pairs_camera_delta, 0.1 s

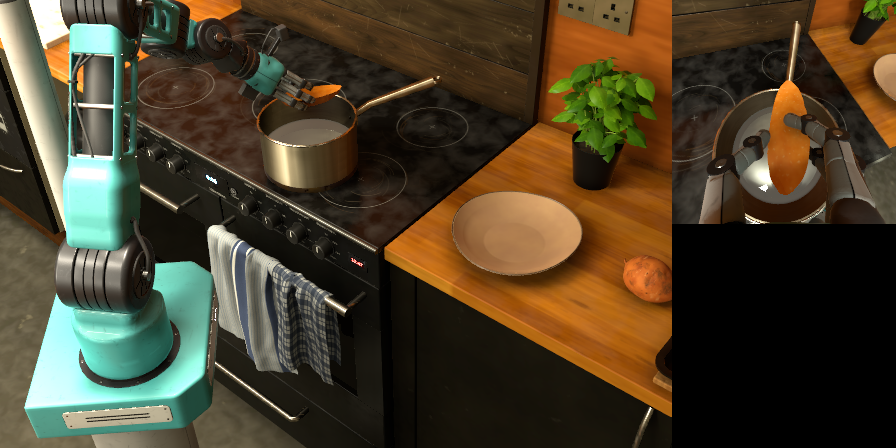R -66 -248 1658, 71 29 64, 48 46 -75, 37, tips 0 -21 122, 19 7 120, 0 31 123, -19 21 123. Camera 1049, -6 -76 -64

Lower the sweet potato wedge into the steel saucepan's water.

position x=+0 y=+5 z=+4 rotation rx=-1.9 ry=-2.2 rz=+2.8 grip=-15 thumb thumb_x=+0 thumb_y=+14 thumb_z=-5 index index_x=+0 index_y=+0 index_z=+0 middle middle_x=+0 middle_y=-14 middle_z=-3 ring ring_x=+0 ring_y=-8 ring_z=-2
